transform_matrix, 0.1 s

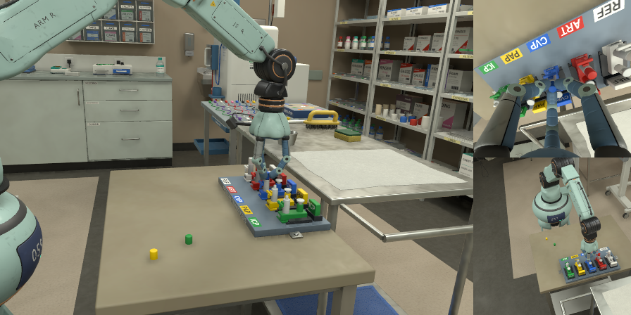R 576 79 80, -1 -1 -100, 80 60 -1, 8, tips 0 -11 146, 11 6 146, -11 6 146. Base. Camera 262 -757 374, 26 92 -28, 96 -26 4
matrix: -0.599 0.800 -0.011 0.576 0.800 0.599 -0.008 0.079 0.000 -0.013 -1.000 0.080; gripper: 0.008; thumb: 0.000 -0.011 0.146; index: 0.011 0.006 0.146; middle: -0.011 0.006 0.146
base: 0.000 0.000 0.000

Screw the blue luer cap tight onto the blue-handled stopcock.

matrix: -0.171 0.985 -0.013 0.575 0.985 0.171 -0.002 0.080 0.000 -0.013 -1.000 0.079; gripper: 0.000; thumb: 0.000 0.001 0.140; index: -0.004 -0.002 0.136; middle: 0.004 -0.002 0.137
